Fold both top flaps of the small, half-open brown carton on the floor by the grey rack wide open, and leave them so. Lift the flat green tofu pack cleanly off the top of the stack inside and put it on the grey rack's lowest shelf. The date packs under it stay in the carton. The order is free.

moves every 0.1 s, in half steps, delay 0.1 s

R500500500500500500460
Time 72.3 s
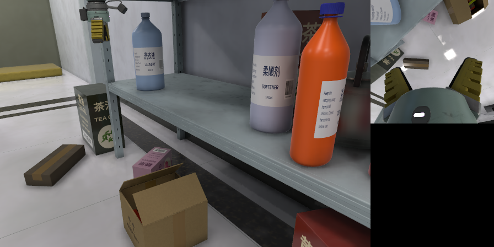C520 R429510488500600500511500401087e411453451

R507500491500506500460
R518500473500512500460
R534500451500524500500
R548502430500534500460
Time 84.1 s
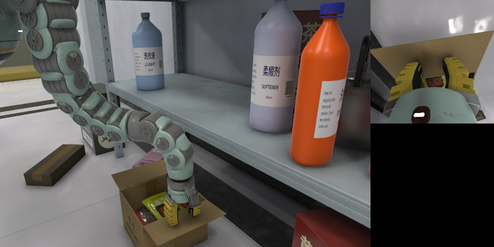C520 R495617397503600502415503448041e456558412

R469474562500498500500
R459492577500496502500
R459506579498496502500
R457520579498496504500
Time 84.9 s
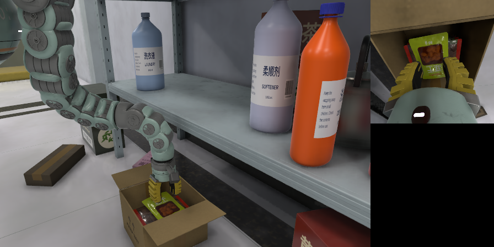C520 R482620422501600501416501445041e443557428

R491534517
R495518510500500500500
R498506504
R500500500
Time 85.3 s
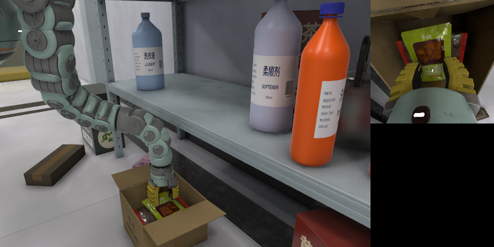C520 R480626425500600500417500445041e442558429

hold
R500502500500498500500
R502510500500496500500
R504520498498494500500
R504524498
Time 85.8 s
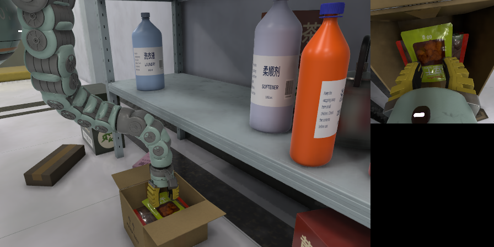C520 R480628425500600500418500443041e442559428

R502524498500498500500
R500524500
R498524498
R498524500
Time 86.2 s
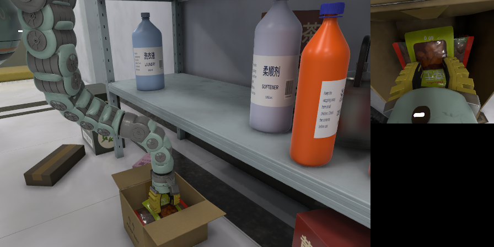C520 R481632425500600500419500442041e444561427

R498524502
R500524502
R500524500
R500524498
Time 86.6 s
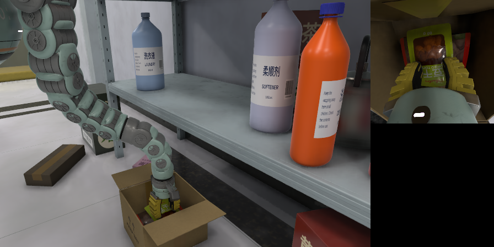C520 R481638425500600500419500442041e445563425

R500520498
R500514500
hold
R498502500
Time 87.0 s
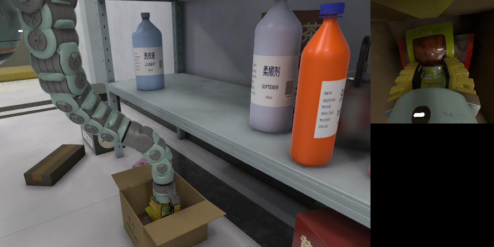C520 R481641425500600500419500442040e447564424

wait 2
R498504500500500500490
R498504500500500500490
R498504500500500500490
hold
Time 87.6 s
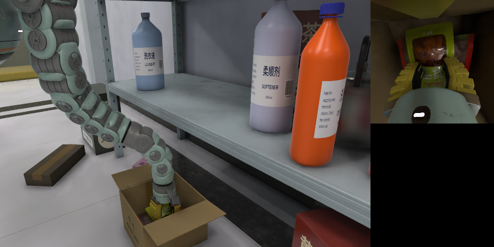C520 R481641425500600500419500442040e447564424

hold
R496502502500500502490
R496502502500500502490
R498502500500500500490
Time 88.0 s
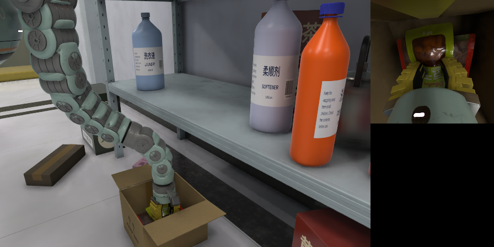C520 R481641425500600500419500442034e447564424

R498502500500500500490
R498502500500500500490
R498500500500500500490
R498500500500500500490
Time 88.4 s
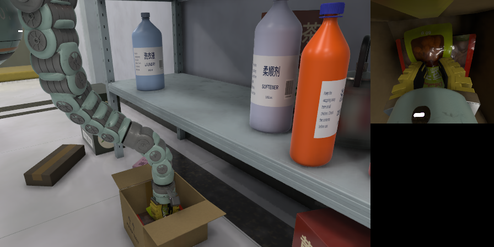C520 R481641425500600500419500442020e447564424

R498502502500500500491
R498502502500500500493
R498500500500500500495
R498496500
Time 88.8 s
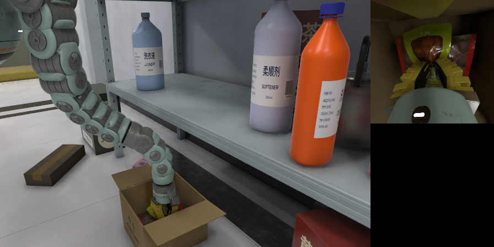C520 R481641425500600500419500442009e447564424

R498480500
R498462500
R500446502
R502434500
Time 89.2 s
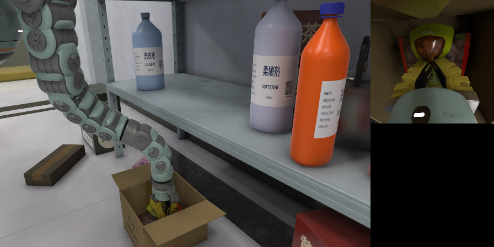C520 R480636425501600500419500442005e444562426

R500430498
R498428498
R496426496500500500500
R492422495502502496500
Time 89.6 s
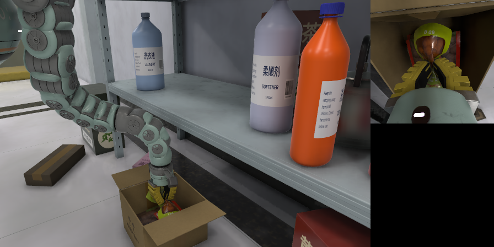C520 R480623425501600500419501442004e441558429

R489420491504502494500
R485420491507502493500e473464508
R489432491505502492500e481464512
R493452493503502494500e489468515
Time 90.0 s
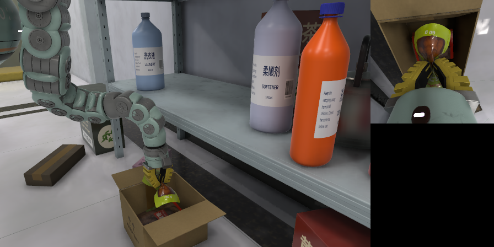C520 R477607423505600503418506443004e435551431

R496476498
hold
hold
hold
